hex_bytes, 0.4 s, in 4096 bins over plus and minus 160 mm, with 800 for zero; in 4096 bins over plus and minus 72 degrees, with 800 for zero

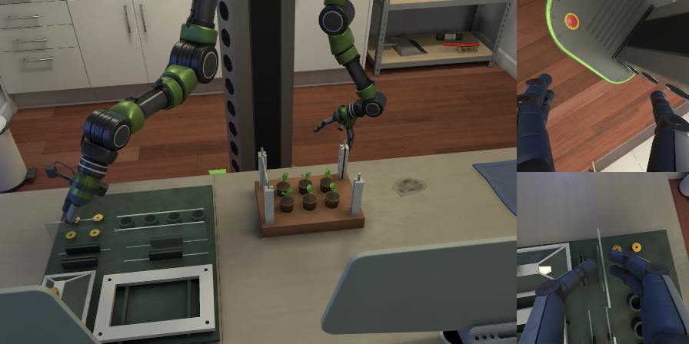R -457 747 784, -55 83 8, -4 -12 99, 15, tips 0 -17 146, 12 15 146, -12 16 147. L 266 1078 1534, -31 94 14, -86 -34 38, 126, tips 0 75 145, 12 -74 147, -12 -74 147. Base. Camera 1640, -2 63 78, 100 3 0

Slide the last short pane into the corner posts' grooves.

7967ED88C7F87EF801E0C800800800800800800800800800800800800800800800000800800800800800800800800800800800800
